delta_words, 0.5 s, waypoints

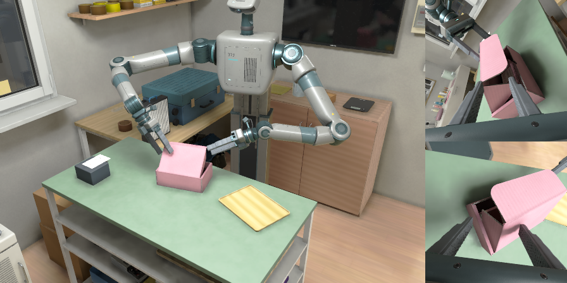R -241 860 1524, 49 86 -13, 59 -44 -67, 98. L -18 841 1493, -93 38 -2, 28 71 65, 54. Base. Camera 1000, -1 47 88, 100 2 0

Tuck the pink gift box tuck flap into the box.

R right 0 tipaway 0 close 1 L left 50 up 34 away 60 tipnear 4 cw 4 tipright 8 close 54 B500500500
